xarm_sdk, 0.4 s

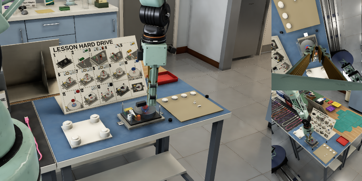R 742 109 108, -1 0 -100, -72 -70 1, 14. Base. Camera -110 -517 665, 69 57 -44, 64 -77 0
arm.set_servo_cartesian([741.7, 109.4, 108.5, 179.7, 0.4, -45.7])
arm.set_gripper_position(66)
base.move(0.0, 0.0, 0.0)

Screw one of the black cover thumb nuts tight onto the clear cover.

arm.set_servo_cartesian([782.0, 100.7, 102.5, 180.0, 0.0, -14.0])
arm.set_gripper_position(1)
